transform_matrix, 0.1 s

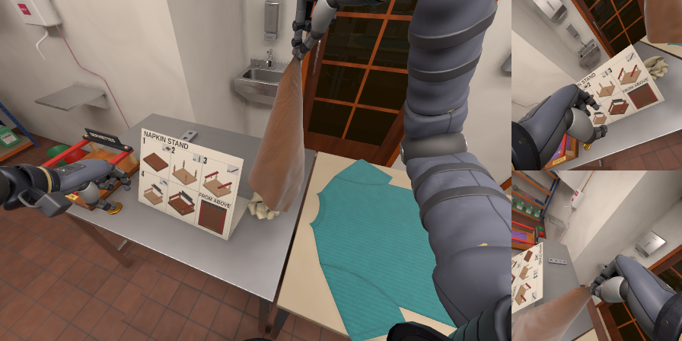R 519 -190 584, 36 12 -93, 88 29 37, 0, tips 14 41 125, 17 52 126, 6 45 62, -10 43 56, -22 42 51. L 489 220 318, 15 -9 -98, -85 49 -17, 20, tips 15 -22 124, 15 -72 126, 6 -43 74, -10 -40 66, -21 -39 59. Base. Head -13 45. Camera 130 -19 694, 69 -16 -71, -23 -97 0
right matrix: -0.316 0.880 0.355 0.519 0.949 0.294 0.117 -0.190 -0.002 0.374 -0.927 0.584; gripper: 0.000; thumb: 0.014 0.041 0.125; index: 0.017 0.052 0.126; middle: 0.006 0.045 0.062; ring: -0.010 0.043 0.056; little: -0.022 0.042 0.051
left matrix: -0.503 -0.851 0.149 0.489 -0.864 0.495 -0.090 0.220 0.002 -0.174 -0.985 0.318; gripper: 0.020; thumb: 0.015 -0.022 0.124; index: 0.015 -0.072 0.126; middle: 0.006 -0.043 0.074; ring: -0.010 -0.040 0.066; little: -0.021 -0.039 0.059
base: 0.000 0.000 0.000
head: -0.229 0.784

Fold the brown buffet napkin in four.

right thumb: 0.016 0.055 0.120; index: 0.019 0.038 0.121; middle: 0.006 0.045 0.063; ring: -0.011 0.044 0.055; little: -0.021 0.041 0.051
left middle: 0.006 -0.044 0.074
head: -0.260 0.784
